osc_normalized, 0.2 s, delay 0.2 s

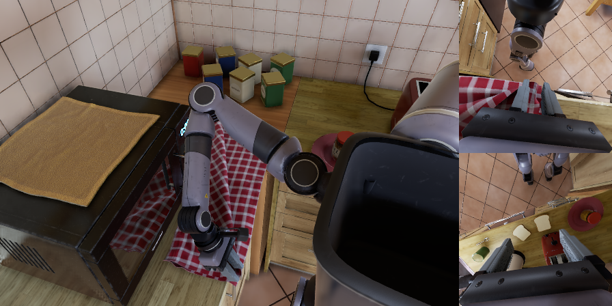R 374 -124 401, 0 0 -100, 0 100 0, 94. L -103 357 33, 5 -46 -89, -99 -11 0, 27. Camera -461 181 844, 64 33 -69, 44 -90 -2

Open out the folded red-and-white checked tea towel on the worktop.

[0.000, 0.000, 0.000, 0.000, 0.000, 0.000, -1.00, 0.007, 0.072, 0.071, 0.000, 0.000, 0.000, 0.44]
